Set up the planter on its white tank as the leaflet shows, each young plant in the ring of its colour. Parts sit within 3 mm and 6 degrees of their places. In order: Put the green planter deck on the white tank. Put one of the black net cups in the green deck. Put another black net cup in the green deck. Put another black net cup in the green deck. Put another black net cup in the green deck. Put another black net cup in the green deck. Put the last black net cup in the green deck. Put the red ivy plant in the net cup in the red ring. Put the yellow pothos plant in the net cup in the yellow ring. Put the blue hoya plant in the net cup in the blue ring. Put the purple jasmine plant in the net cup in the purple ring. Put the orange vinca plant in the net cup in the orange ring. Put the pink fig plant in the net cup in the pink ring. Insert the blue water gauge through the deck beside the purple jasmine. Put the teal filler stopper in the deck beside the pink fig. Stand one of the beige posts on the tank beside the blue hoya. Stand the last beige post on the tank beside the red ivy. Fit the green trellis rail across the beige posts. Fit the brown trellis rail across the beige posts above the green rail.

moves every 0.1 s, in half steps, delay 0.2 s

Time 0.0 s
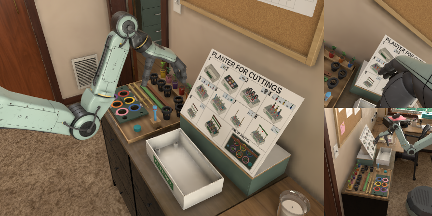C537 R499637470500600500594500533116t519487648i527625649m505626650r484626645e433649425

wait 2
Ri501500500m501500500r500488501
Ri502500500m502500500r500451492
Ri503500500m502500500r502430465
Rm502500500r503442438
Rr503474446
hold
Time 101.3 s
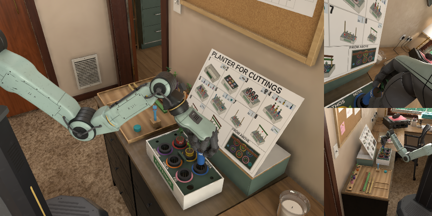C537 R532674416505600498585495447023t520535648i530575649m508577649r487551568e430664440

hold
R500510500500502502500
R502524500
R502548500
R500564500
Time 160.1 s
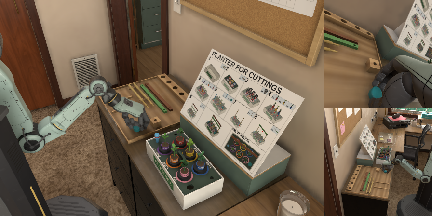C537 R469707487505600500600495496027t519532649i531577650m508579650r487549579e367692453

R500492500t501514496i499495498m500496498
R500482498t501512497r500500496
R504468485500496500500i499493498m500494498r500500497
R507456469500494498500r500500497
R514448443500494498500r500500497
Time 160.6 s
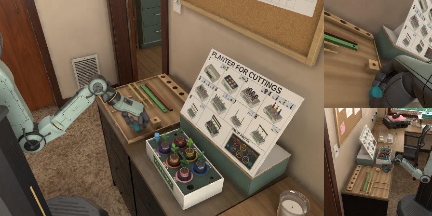C537 R469704486505600500600495496025t520535648i531577650m508579649r487549575e368692453

R517446423500492498500i499494499r500501497
R521448412500492498500
R523450410500494498500r500501497
R525452409500494498500
R527454409500494498500r500501497
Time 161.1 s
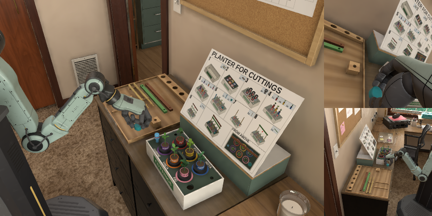C537 R474690467507600500600493504025t520534648i531577650m508579649r487550571e376691452

R531456406500494498500
R534462406500492498500
R541468407498492500500
R545472408498494500500
R550476412500494500500
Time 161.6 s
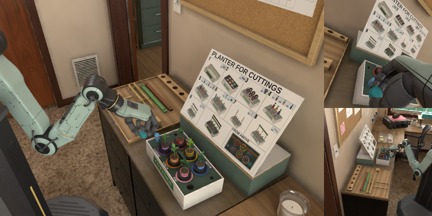C537 R482678442509600502599491511025t520534648i531577650m508579649r487551568e393686442

R553480411500494500500
R558482413500494500500
R560486414500494498500
R562490416498494498500
R565498418498492500500
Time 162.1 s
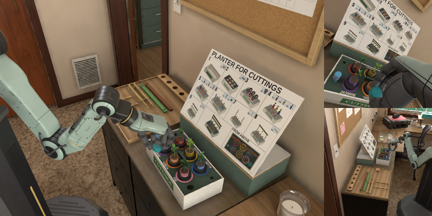C537 R497672418508600503598492517025t520534648i531577650m508579649r487551568e409677428

R567508423498492500500
R567522435498492500500
R559544459498492500500
R548560483496490501500
R532554497496492501500
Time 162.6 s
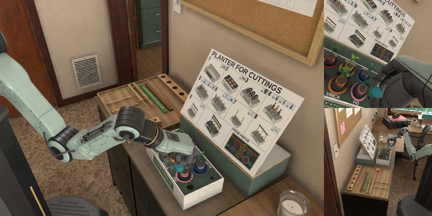C537 R515675397506600503596494526025t520534648i530577650m508579649r487551568e421665417

R517538506496496501500
R507522507
hold
hold
hold
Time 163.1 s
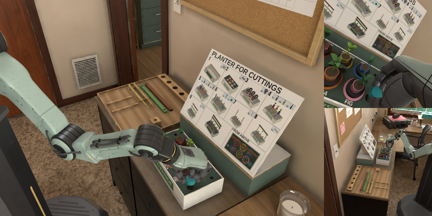C537 R522686396504600501595496531025t520534648i530577650m508579649r487551568e422665418

R500516500
R500528498502500498500
R500526500
R500516500
R500512500
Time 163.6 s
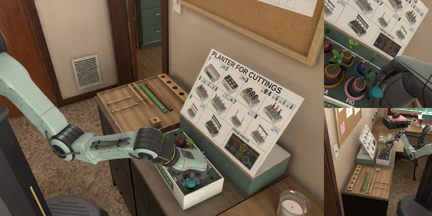C537 R522689396505600501595495530025t520534648i530577650m508579649r487551568e420666418

R500510500t500508498i500495499m500496499r500501500
R500506500t500503500i500498500m500499500
Rt500499500i500501500m500501500r500499500
Rr500499500
Rt500499500i500501500m500501500
